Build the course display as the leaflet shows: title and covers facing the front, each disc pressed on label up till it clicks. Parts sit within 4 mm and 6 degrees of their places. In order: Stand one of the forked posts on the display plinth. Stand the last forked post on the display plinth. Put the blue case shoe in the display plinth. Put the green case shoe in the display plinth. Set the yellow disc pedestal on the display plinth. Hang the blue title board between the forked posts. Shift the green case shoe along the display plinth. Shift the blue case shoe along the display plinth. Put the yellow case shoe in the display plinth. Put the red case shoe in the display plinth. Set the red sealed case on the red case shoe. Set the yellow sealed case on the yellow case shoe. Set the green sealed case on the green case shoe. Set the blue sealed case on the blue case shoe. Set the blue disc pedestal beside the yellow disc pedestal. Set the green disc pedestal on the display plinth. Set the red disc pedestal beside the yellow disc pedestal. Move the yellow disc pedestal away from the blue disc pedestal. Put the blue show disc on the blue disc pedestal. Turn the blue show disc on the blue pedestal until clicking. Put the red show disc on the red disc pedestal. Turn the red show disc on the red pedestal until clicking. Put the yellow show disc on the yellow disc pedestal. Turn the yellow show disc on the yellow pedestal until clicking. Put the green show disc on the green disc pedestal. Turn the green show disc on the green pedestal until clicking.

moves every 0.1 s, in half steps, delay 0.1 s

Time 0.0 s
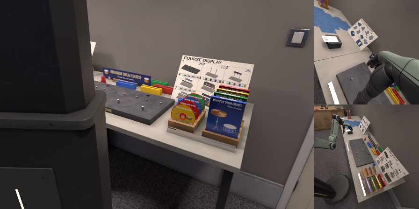C525 R381548518500600500499500600115t519487648i527625649m505626650r484626645e417547429

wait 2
Ri501500500m501500500r500488501
Ri502500500m502500500r500451492
Ri503500500m502500500r502429465
Rm502500500r503438437
Rr503470443
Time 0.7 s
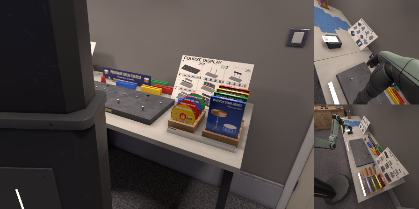C525 R381548518500600500499500600115t519487648i530625649m507626650r484564626e417547429

hold
Rr500500491
Ri500499500r500500498
R501508497500494500500t500504501i500494501m500496500
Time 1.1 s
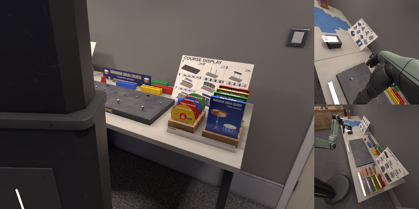C525 R381548518500600500498500600115t519487647i530625649m508626650r486548580e417547429

R505520491500484500500t500507501i500491501m500493500
R508532488498470501500t500510501i500489500m500490500
R509540487499456503500t500510500i500489500m500489500
R510548484499444503500t500511500i500489500m500489500
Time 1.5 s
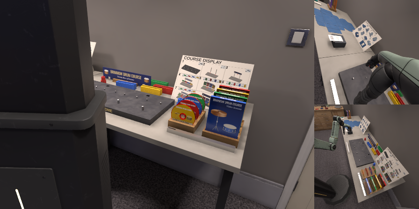C525 R382554516500600499481501598101t520496649i530613650m508617650r486548580e422551426

R512550483499438503500t500511500i500490500m500489500
R511550482499434503500t500511500i500489500m500489500
R511554482499434503500t500511500i500489500m500489500
R511556482499434503500t500511500i500489500m500489500
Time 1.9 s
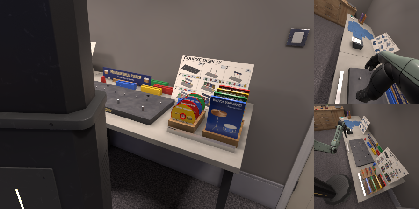C525 R385565512500600499438501579074t520509649i530600650m508604650r486548580e430554423

R512556479497434503500t500510500i500489500m500489500
R512558479500434504500t500510500i500490500m500488500
R512560479500436504500t500509500i500495500m500490500
R514558478500436504500t500508500i500496500m500495500
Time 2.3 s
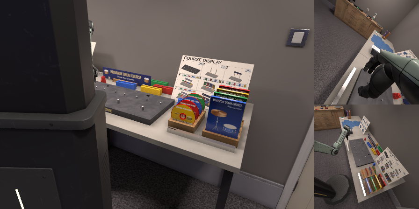C525 R387578507499600498408499539048t520521649i530587650m508589650r486548580e435555424

R514556478502434504500t500503500m500497500
R512554479501434502500t500503500
R513550481500436500500t500503499i500497499m500497499r500500499
R513546481502436499500t500501500i501500500m500499500r501500500
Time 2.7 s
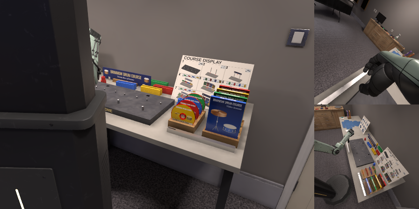C525 R390590502498600498401497490039t520527649i530584650m508585650r486548580e436551430

R513544481502434499500
R513542481502434499500
R513540481502436499500i500501500m500501500
R512538483504438498500r499500500
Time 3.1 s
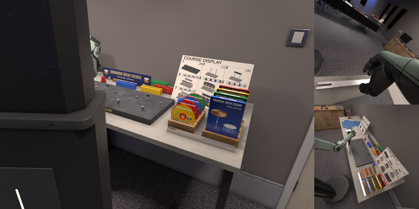C525 R393600498498600499418498443038t520527649i531584650m508584650r487548580e433545437

R510534484503442497500
R509532487501454497500
R507528490502466499500
R504520494502480499500
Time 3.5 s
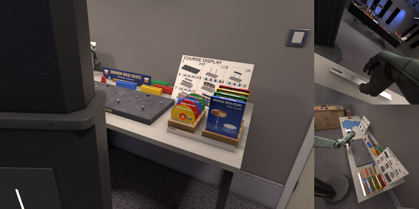C525 R395608495499600500446500416039t520527649i531585650m508585650r486548580e429541441

R501514497
R500510500
hold
hold
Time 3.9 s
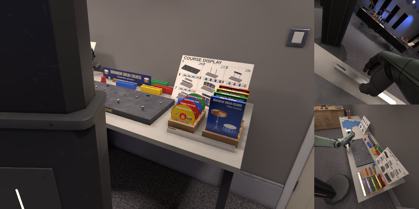C525 R395610494500600501451500413039t520527649i531585650m508585650r486548580e428540441

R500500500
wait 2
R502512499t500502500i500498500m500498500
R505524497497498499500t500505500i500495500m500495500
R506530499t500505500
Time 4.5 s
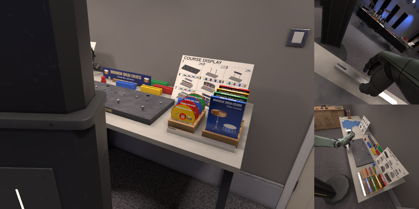C525 R396613494500600500451500413035t520529649i531583650m508583650r486548580e428539442

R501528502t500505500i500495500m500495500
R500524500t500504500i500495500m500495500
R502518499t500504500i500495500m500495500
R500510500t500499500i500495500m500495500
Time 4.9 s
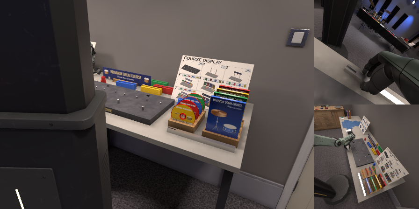C525 R396619494500600499452499413024t520534649i531577650m508577650r486548580e427537444

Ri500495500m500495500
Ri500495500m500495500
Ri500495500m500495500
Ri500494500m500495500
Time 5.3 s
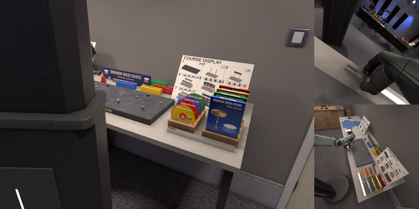C525 R396619494500600499452500413020t520532649i531571650m508571650r486548580e427537444

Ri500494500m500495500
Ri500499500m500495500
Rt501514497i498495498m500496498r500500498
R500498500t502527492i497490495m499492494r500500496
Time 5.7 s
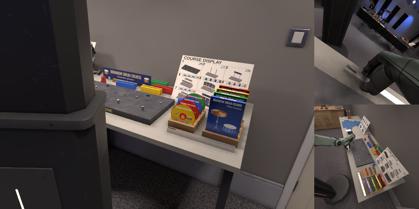C525 R396619494500600500452500413017t520531649i531568650m508567650r486548580e427537444

R500488500t503537487i497485493m499487492
R501472502500502500500t503533488m499486492r500500496
R503454507496510506500i497483493m499485492r500500497
R507444515490522511500t504532488i497484494r500500497
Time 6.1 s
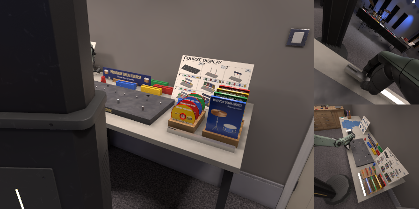C525 R396613495499600499449498414014t519535648i531567650m508568650r486548575e429538443

R512444525485532516500r500501497
R512450532483538521500
R512456532482542524500r500501497
R514460531480544524500
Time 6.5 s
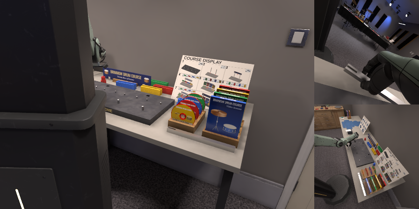C525 R398602501483598489429480433014t519535648i532567650m507568650r486549571e437535448

R520462528480544523500r500501497
R523462527480544523500
R530464522478544523500
R539464517478542523500r500502498
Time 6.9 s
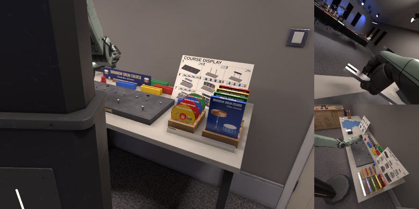C525 R402593506462591483416458464014t519535648i532568650m507568650r486550569e447536448

R547462511476542524500
R554460508476540524500
R563462502473540523500
R568462499473540523500
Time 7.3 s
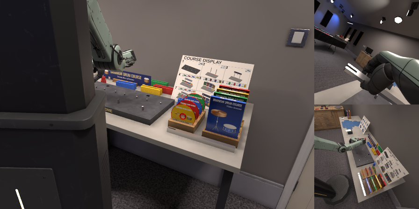C525 R413584508441579481420440500014t520535648i532568650m507568650r486552567e457543440

R576460493471538524500
R582460491471536524500
R585462489471536522500
R588462490469536523500
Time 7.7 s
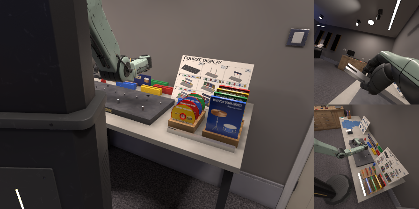C525 R430574507424563485436432536014t520535648i532568650m507568650r486552567e466550428

R588464495468536526500
R586468500468534526500
R584472505470534525500
R582474511470534525500i495483493
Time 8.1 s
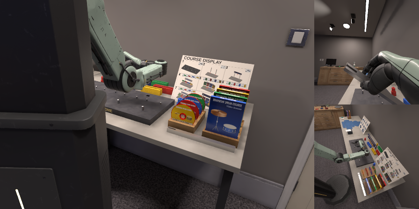C525 R449566507411545495463435566014t520535648i532568650m507568650r486552567e472555418

R577478515469532528500
R576480522469532528500
R574486527468532526500
R572488533468532526500
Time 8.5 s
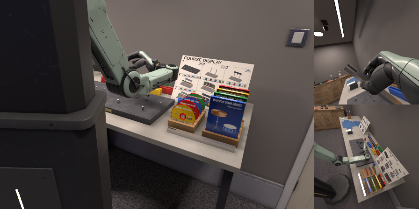C525 R466561512404525509494449586014t520535648i529568650m507568649r486552567e476556413

R569492539467532528500
R567494544467532528500
R567496546469532528500
R565496545468532526500
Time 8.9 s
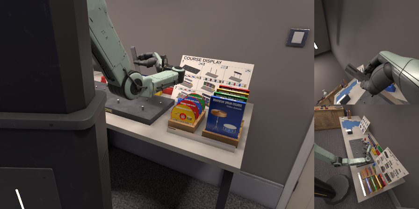C525 R482558521404508527524474593014t520535648i529568650m507568649r486552567e478557411

R556496540471530522500
R547498535475526518500
R534502526482520513500
R524504518487514510500
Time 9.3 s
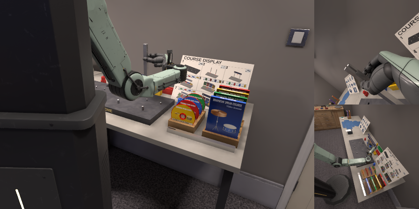C525 R493557529410501544544496590014t520535648i529568650m507568649r486552567e478557410

R511508510494508505500
R503510505t502532489m500486493
hold
hold
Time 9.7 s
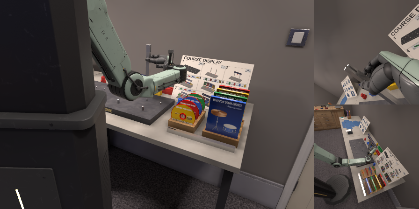C525 R495559531412500547547500588014t519535648i529568650m508568649r486552567e478557410

hold
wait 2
R500500500
R501500502500502500500
R504500505
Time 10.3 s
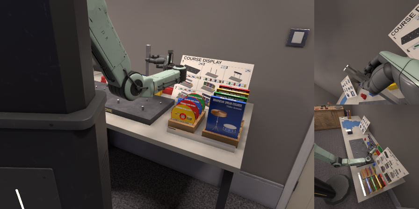C525 R495559531412500547547500588014t519535648i529568650m508568649r486552567e478557410

R504500505502502499500
R503502503
R501506502
R500508500
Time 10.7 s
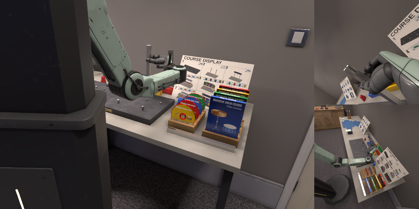C525 R495560532412500548548499588014t519535648i529568650m508568649r486552567e478557411

R500510500
R500510500
R500510500
R500510500
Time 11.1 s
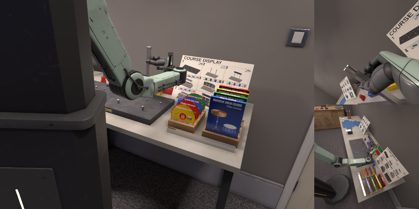C525 R495562532412500548548499588014t519535648i529568650m508568649r486552567e478556411

R499512498
R499512498
R500510500
R500510500
